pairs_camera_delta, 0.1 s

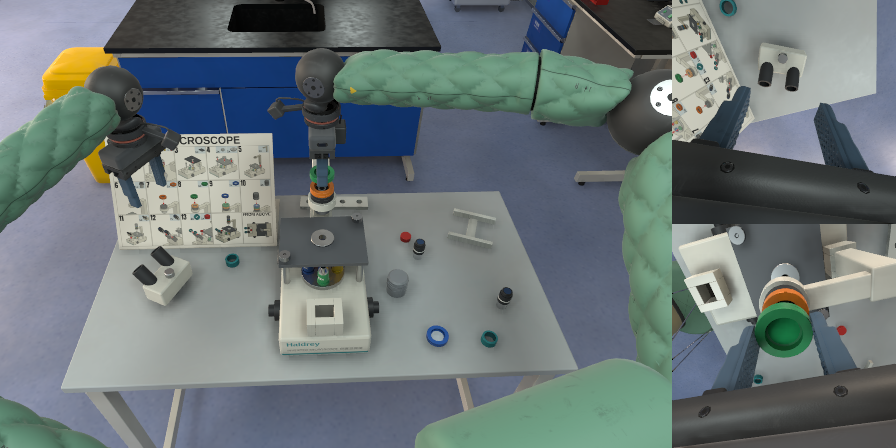R -28 -106 945, -2 70 72, -4 -72 70, 48. L -368 -66 917, -2 71 70, -44 63 -64, 61. Camera 950, 2 -71 -71

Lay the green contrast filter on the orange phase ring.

R: position x=-1 y=+2 z=+4 grip=-10 | L: position x=+0 y=+0 z=+0
